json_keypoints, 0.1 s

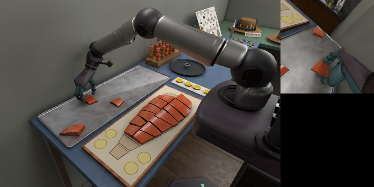R 680 170 35, 0 0 -100, -5 100 0, 53, tips 15 13 124, 24 80 126, 6 81 125, -10 40 66, -21 39 59. Base. Camera 21 580 571, 51 -64 -57, -77 -63 2
{"arm": {"points": [680.1, 169.8, 155.0, 682.0, 133.5, 35.1, 678.0, 205.9, 35.0], "thumb": [14.8, 13.1, 124.3], "index": [23.8, 80.5, 125.6], "middle": [6.1, 80.7, 125.1], "ring": [-9.7, 39.8, 66.1], "little": [-21.0, 38.7, 59.5]}, "base": [0.0, 0.0, 0.000]}

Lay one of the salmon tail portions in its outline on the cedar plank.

{"arm": {"points": [679.8, 169.4, 138.9, 681.8, 133.0, 19.0, 677.9, 205.5, 18.9], "thumb": [14.9, 12.8, 124.3], "index": [23.7, 80.7, 125.7], "middle": [6.0, 80.8, 125.1], "little": [-20.7, 38.6, 59.4]}, "base": [-0.1, 0.0, 0.000]}
